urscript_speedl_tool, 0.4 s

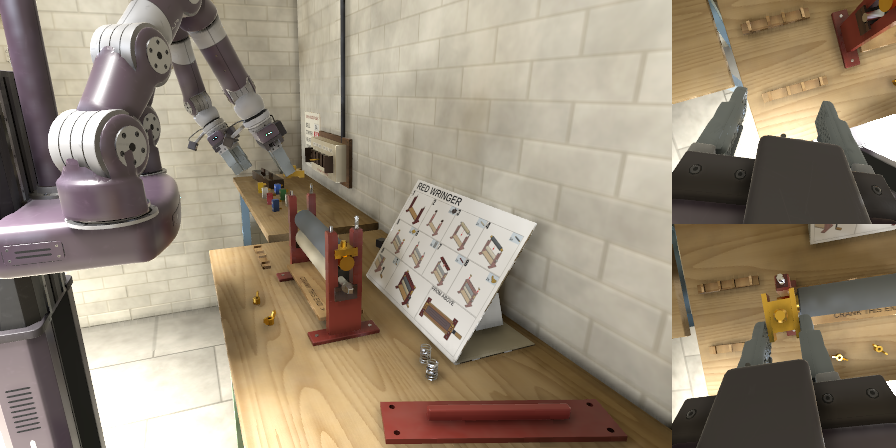R -129 193 1077, 44 88 18, 37 1 -93, 31. L -285 223 1274, 54 84 -6, -11 0 -99, 72. Base. Camera 499, 0 30 95, 100 1 0

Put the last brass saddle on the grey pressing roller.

speedl(in_tool([0.006, 0.002, 0.038, -0.04, 0.01, 0.05]), a=5) # right
rq_move(200) # right
speedl(in_tool([0.000, -0.001, 0.001, 0.00, 0.00, 0.00]), a=5) # left
rq_move(61) # left
set_base([0.000, 0.000, 0.000])
